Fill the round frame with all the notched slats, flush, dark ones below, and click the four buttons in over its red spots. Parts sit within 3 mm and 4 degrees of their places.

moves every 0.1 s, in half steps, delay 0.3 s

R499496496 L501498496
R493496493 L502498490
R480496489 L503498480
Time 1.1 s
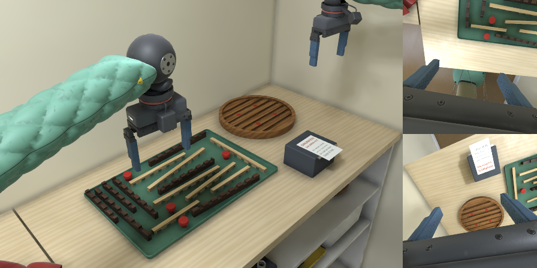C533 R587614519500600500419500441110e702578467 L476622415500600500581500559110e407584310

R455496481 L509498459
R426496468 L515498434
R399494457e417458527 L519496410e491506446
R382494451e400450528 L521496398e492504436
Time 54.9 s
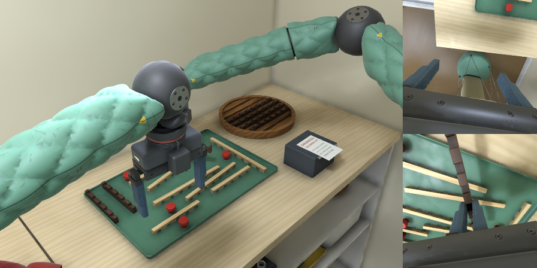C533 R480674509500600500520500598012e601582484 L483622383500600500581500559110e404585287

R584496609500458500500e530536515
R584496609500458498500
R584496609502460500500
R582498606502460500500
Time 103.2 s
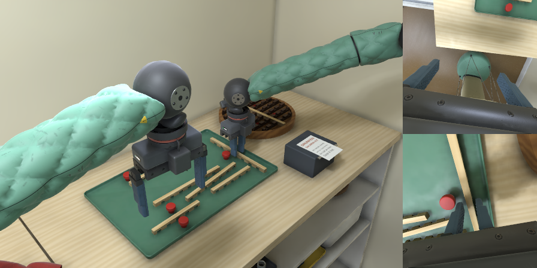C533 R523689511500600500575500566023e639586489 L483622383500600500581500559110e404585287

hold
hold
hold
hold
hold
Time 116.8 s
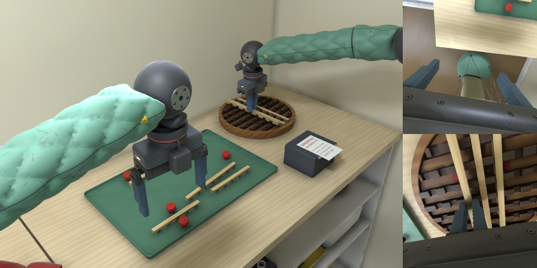C533 R540681566500600500573500569011e638593490 L483622383500600500581500559110e404585287

hold
R499496496
hold
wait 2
R500500498
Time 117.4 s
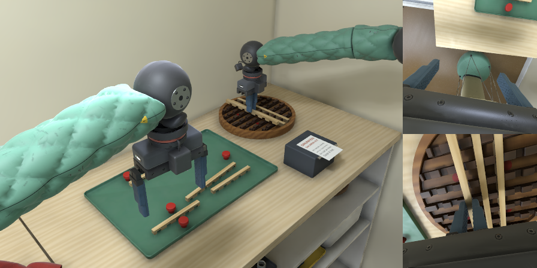C533 R539681566500600500573500569011e638593490 L483622383500600500581500559110e404585287

R502504498
R502506498
R502506498
R501506496
R501506496
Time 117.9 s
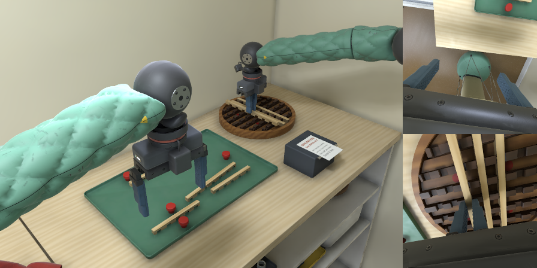C533 R539682566500600500573500569011e637594490 L483622383500600500581500559110e404585287

R500506498
R500504498
hold
R500496498
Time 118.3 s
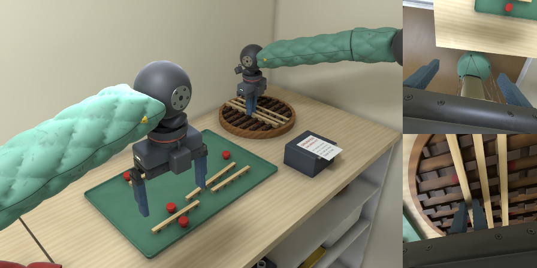C533 R539685566500600500573500569011e637595491 L483622383500600500581500559110e404585287

hold
hold
hold
hold
hold
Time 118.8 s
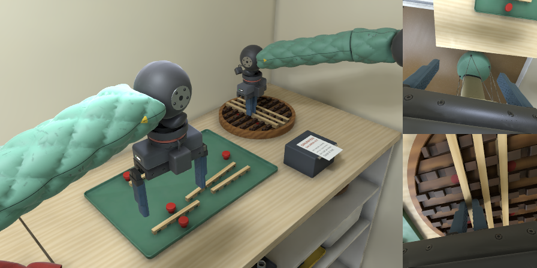C533 R539685566500600500573500569011e637595491 L483622383500600500581500559110e404585287

R502496498500500500510
R502496498500500500508
hold
R501496496
R501492496
R501480496
R496468485500506500500
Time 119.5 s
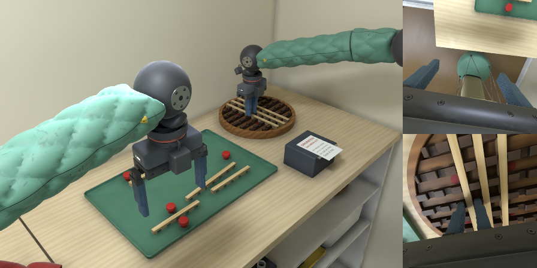C533 R539685566500600500573500569019e637595491 L483622383500600500581500559110e404585287

R485462457502520500500
R472468425502534500504
R460480398500548500500
R452490383498554500500e481470493
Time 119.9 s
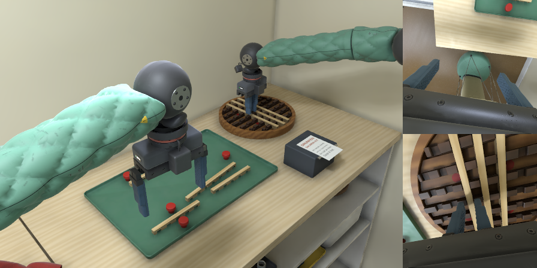C533 R539682565500600500574500568019e638594490 L483622383500600500581500559110e404585287

R451496377500558500500e480482497
R451498377500558500500e484502501
R453498377500558502500
R454498381498558502500
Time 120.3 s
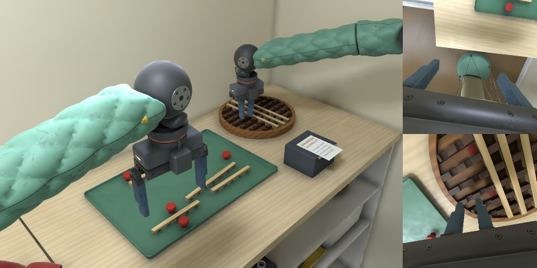C533 R532678546500600500591500542023e640586489 L483622383500600500581500559110e404585287

R453496379498558500500
R451496375498558500500
R451496377500558500500e440476492
R453498379500558500500e437472490
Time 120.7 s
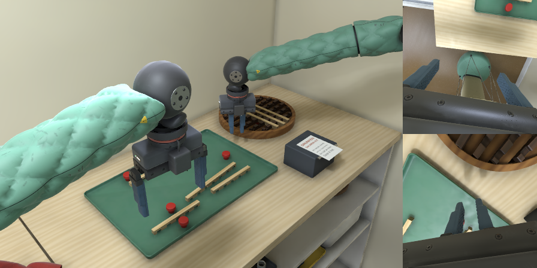C533 R520678519500600500600500497023e637582488 L483622383500600500581500559110e404585287

R454498383500556500500e433474489
R459498392498552502500e435476488
R464500407498544502500e439482488
R476506433498532500500e450496494
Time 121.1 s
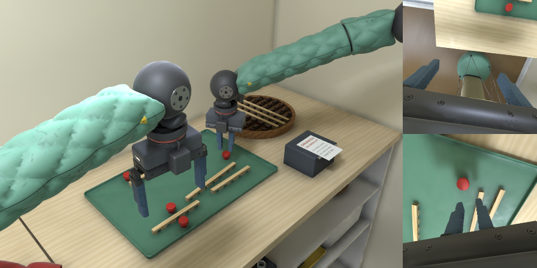C533 R510678494500600501591500458023e627574485 L483622383500600500581500559110e404585287

R486510459500520500500
R497510483500510500500
R503506494
hold
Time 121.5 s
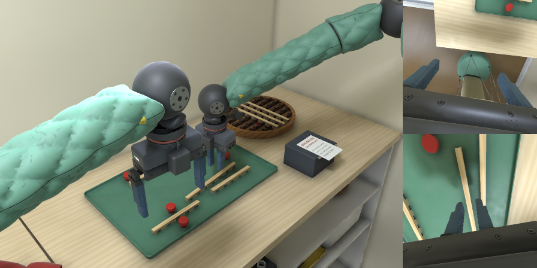C533 R504678478500600500576500435023e619571483 L483622383500600500581500559110e404585287

hold
hold
hold
hold
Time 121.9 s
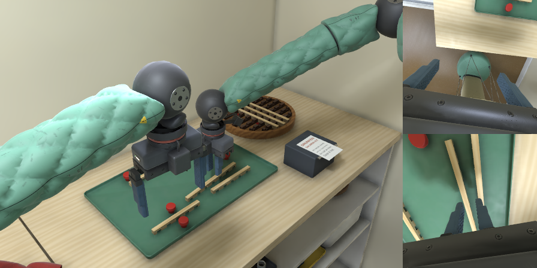C533 R503680476500600500573500432023e618571483 L483622383500600500581500559110e404585287

R504498501
hold
R504498501
hold
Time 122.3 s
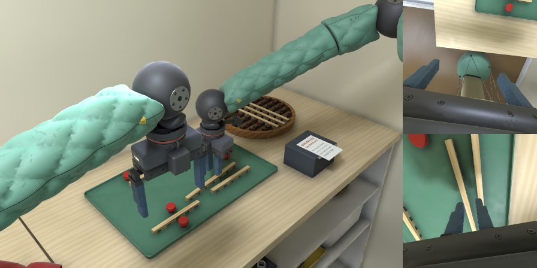C533 R503680476500600500573500432023e618571483 L483622383500600500581500559110e404585287

hold
R499504504
R497512508
R494524509
R492532509
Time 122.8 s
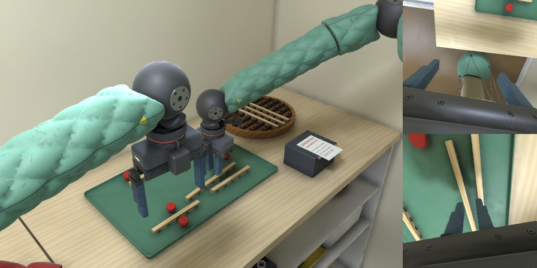C533 R503680476500600500573500432023e618571483 L483622383500600500581500559110e404585287

R497532508
R500526502500500502500
R502518498
R502510498
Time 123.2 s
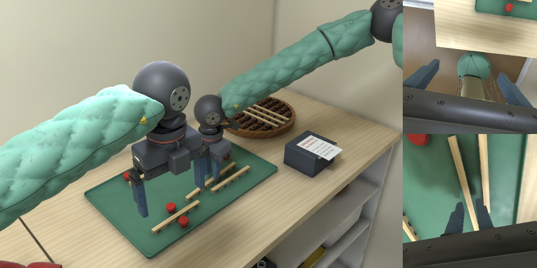C533 R501686478500600500573500432023e615574484 L483622383500600500581500559110e404585287

hold
hold
R504496501500500500477
hold
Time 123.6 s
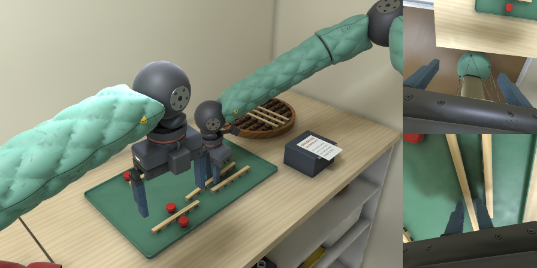C533 R501690478500600500573500432023e614577485 L483622383500600500581500559110e404585287

hold
R502498498
hold
hold
R502484498
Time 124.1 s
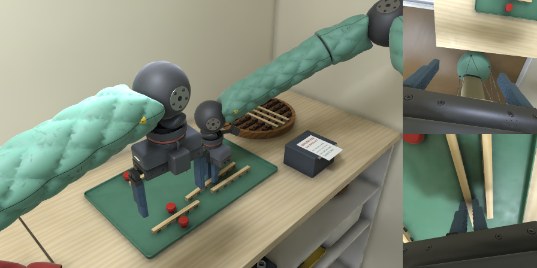C533 R501690478500600500573500432011e615577485 L483622383500600500581500559110e404585287

R504468501
R507440509500496500500
R515424523500490500500
R533434556500476500500e540494502
R552456591500462500500e555512509
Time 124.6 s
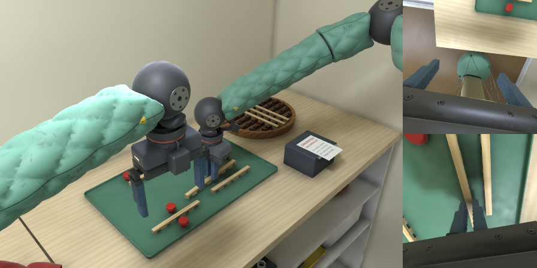C533 R501686478500600500574500432011e615575484 L483622383500600500581500559110e404585287

R565480614500454500500e559530514
R566492618500452500500
R566498620500452500500
R565498614502452500500
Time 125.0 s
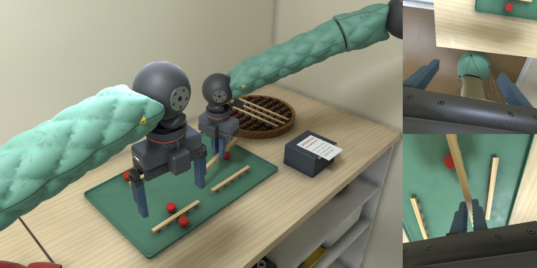C533 R510674495500600500588500452011e629574485 L483622383500600500581500559110e404585287

R564496616502452500500
R564496616502452500500e523536510
R564498618502452500500e515534508
R564496616502450500500e511534508
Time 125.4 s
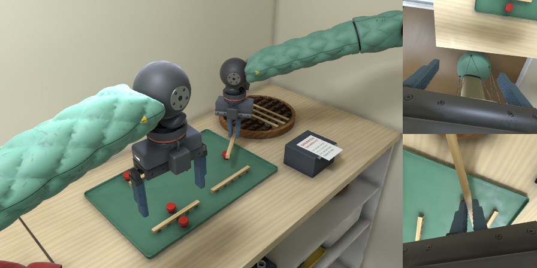C533 R523674519499600500599501484011e641581487 L483622383500600500581500559110e404585287

R564498618502450500500e500538510
R563498613502452498500
R563496613502452498500
R562496615500452500500
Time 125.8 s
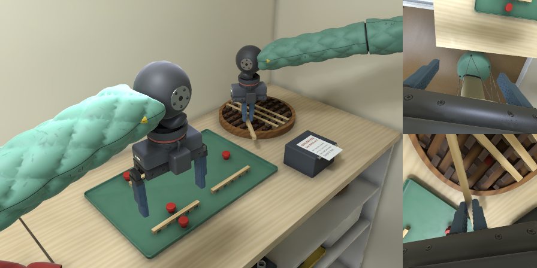C533 R536675543499600499598501519011e647587488 L483622383500600500581500559110e404585287

R563498613500452500500
R560504607502454500500
R548510591502460500500e454536509
R534520566502470500500
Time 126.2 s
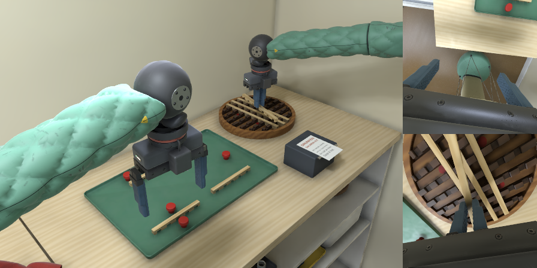C533 R547674565500600499588501547011e648592489 L483622383500600500581500559110e404585287

R519524535
R506524511
R498512498
hold
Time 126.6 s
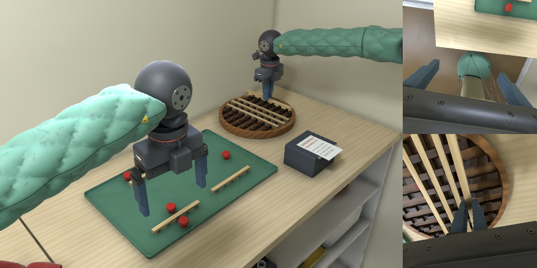C533 R557678582500600499573501568011e644598491 L483622383500600500581500559110e404585287

hold
hold
R501496496
R501496496500498500500
R499500496
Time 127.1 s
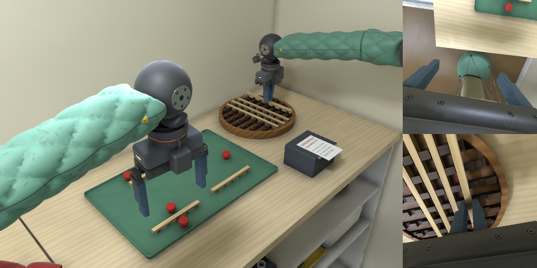C533 R557681583500600500573500568011e643600491 L483622383500600500581500559110e404585287

R497502495
R499506496
R501506496
R501508496
R501506496
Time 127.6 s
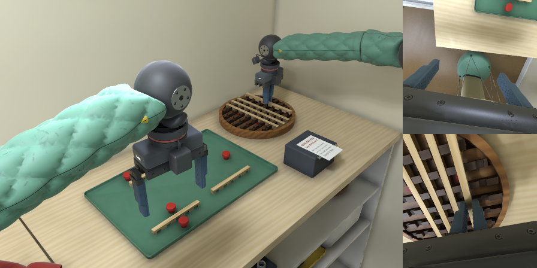C533 R557682582500600500573501569011e643601491 L483622383500600500581500559110e404585287

hold
R500500498
hold
hold
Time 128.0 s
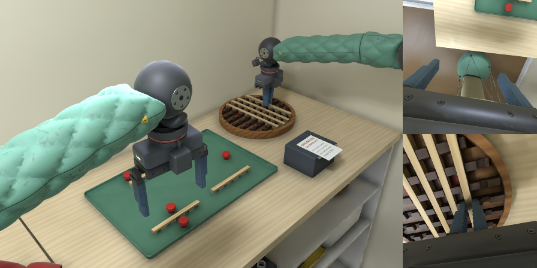C533 R557685582500600500573501569011e643602491 L483622383500600500581500559110e404585287

hold
hold
hold
hold
R499494496
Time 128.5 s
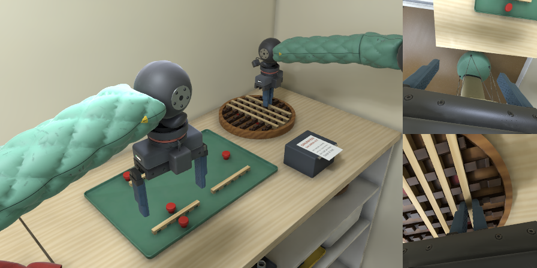C533 R557685582500600500573501569011e643602491 L483622383500600500581500559110e404585287

R499494494
R499494494
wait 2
R499494496500500500510
R499494496500500500508
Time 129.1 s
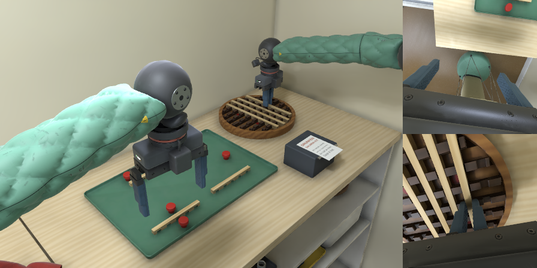C533 R557685582500600500573500569011e643602491 L483622383500600500581500559110e404585287

hold
hold
R500490498
R500478498
R488466486500494500500
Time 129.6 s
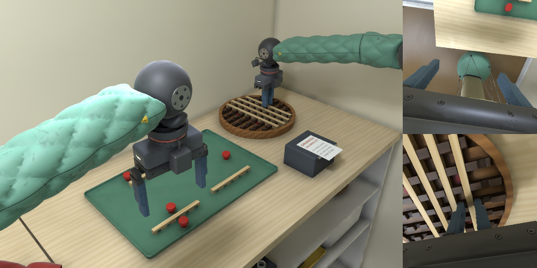C533 R556685582500600500573500569019e643602491 L483622383500600500581500559110e404585287

R465462464500484498500
R435466441500472498504
R411478423502462500500e453488501
R399488411500454500500
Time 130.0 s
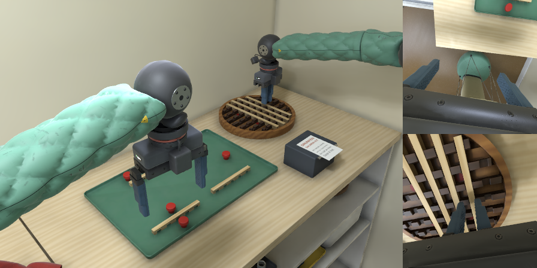C533 R555680581500600500571501571019e643600491 L483622383500600500581500559110e404585287

R399494409500454500500
R398498406500454500500
R399498409500454500500
R397498408500452500500e423502498
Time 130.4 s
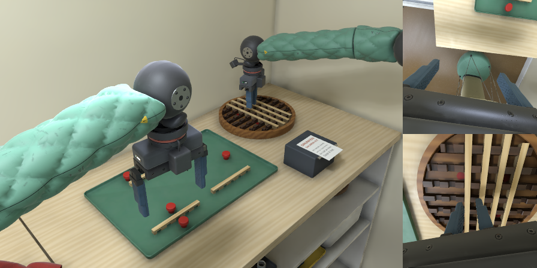C533 R534677563500600500545500589023e637596491 L483622383500600500581500559110e404585287

R399496411500454502500e419502497
R396494406500454502500
R397496408498454500500
R399498411498454500500
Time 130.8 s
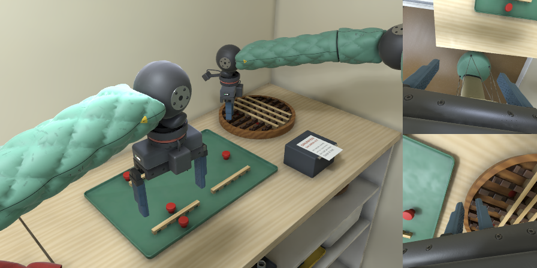C533 R513677545500600501513499599023e626594490 L483622383500600500581500559110e404585287

R399498411500454500500e405510487
R401496411500454500500
R399496409500452500500
R401498411500454502500
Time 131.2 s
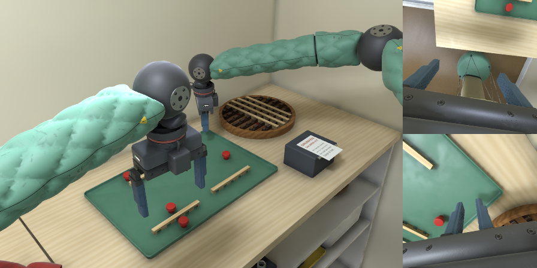C533 R492677526500600500481500598023e611594489 L483622383500600500581500559110e404585287

R399498409500454502500
R412498419500458500500e405516471
R421500426500462500500
R444502448500474502500
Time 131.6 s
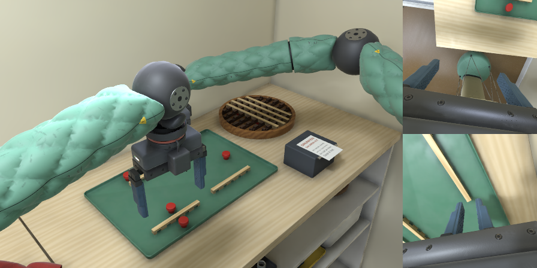C533 R471677508500600500450500587023e594596485 L483622383500600500581500559110e404585287

R468510471500486502500
R488510486500492502500
R501506496
R504498501500500500500
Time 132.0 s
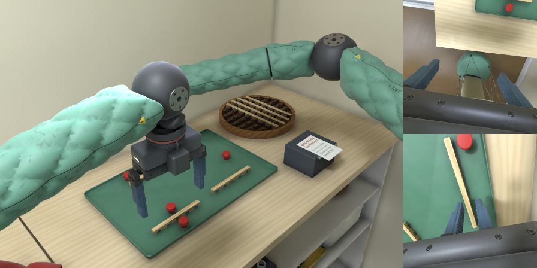C533 R458678497500600500434500575023e583596481 L483622383500600500581500559110e404585287

hold
R502496498
hold
hold
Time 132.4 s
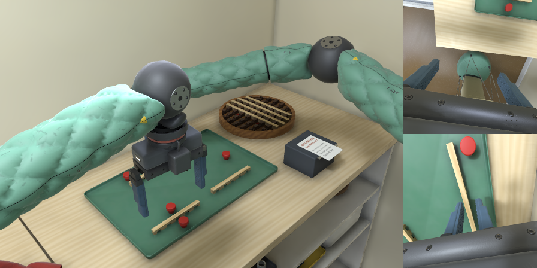C533 R457680496500600500432500574023e581598481 L483622383500600500581500559110e404585288

R506498501
hold
hold
hold
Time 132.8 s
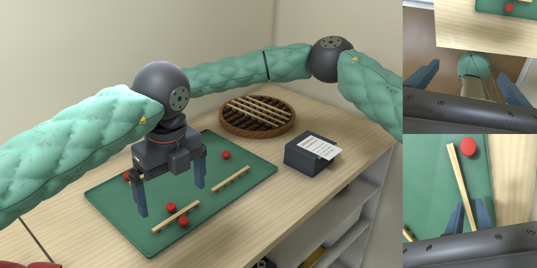C533 R457680496500600500433500574023e581598481 L483622383500600500581500559110e404585287

R507504497
R511514494
R513526492
R513532492
R509534493
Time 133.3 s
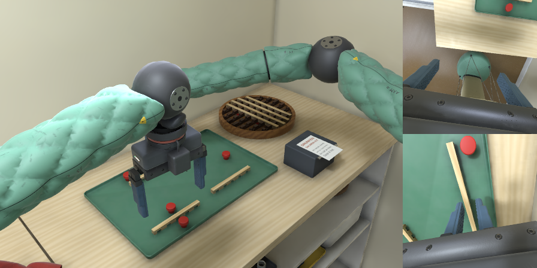C533 R458681496500600500433500574023e582598481 L483622383500600500581500559110e404585287

R507528497
R503518496
R502510498
R502502498
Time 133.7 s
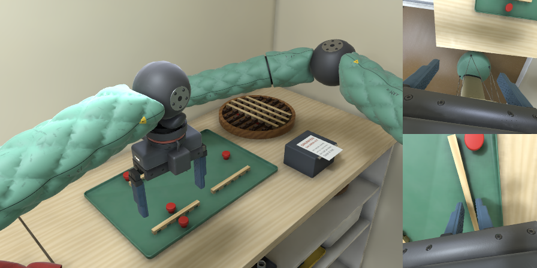C533 R459688495500600500433500574023e583601482 L483622383500600500581500559110e404585287

hold
R504496501500500500477
hold
R502496498
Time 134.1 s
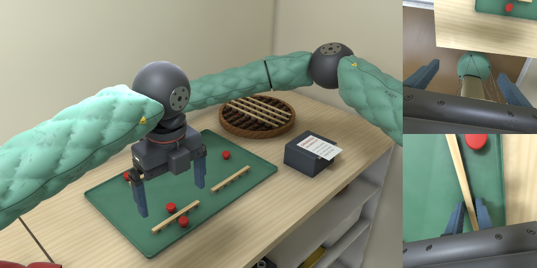C533 R459690495500600500433500574023e582602482 L483622383500600500581500559110e404585287

hold
hold
hold
R502484500
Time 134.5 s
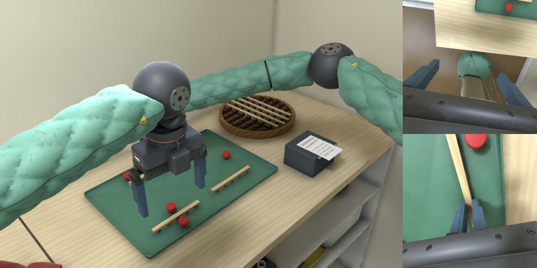C533 R460690495500600500433500574011e582602482 L483622383500600500581500559110e404585287

R504470501
R508444503500502500500
R518428511500508500500e505472497
R547432538500526500500e530468505
R577452565500544500500
